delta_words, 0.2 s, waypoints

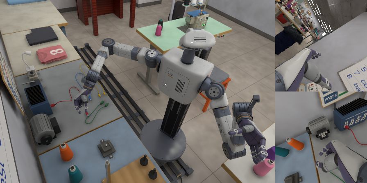R -263 920 717, 27 64 -72, -94 35 -4, 12, tips 16 28 125, 15 67 126, 6 43 74, -10 40 66, -21 39 59. L 437 584 337, -78 -13 -61, -61 -1 79, 96, tips 15 12 123, 21 -106 124, 4 -106 125, -13 -107 122, -28 -104 102. Base. Camera 1851, 6 71 70, 100 -8 0

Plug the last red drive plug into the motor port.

R down 8 away 26 tipnear 1 ccw 8 tipleft 6 close 1t500499500i500500500m500500500r500500500l500500500 L right 0
